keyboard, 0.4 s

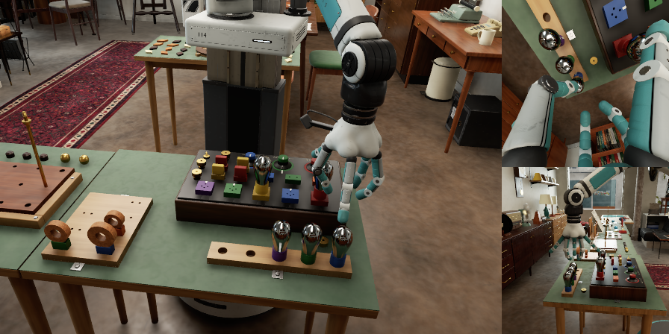R 200 439 643, 0 100 0, 100 0 7, 47, tips 0 -31 146, 112 -36 130, 19 26 147, -19 25 146, -110 -36 132. Base. Camera 633, 2 53 85, 100 -3 0

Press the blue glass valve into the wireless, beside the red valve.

> d4 f30 s23 q24
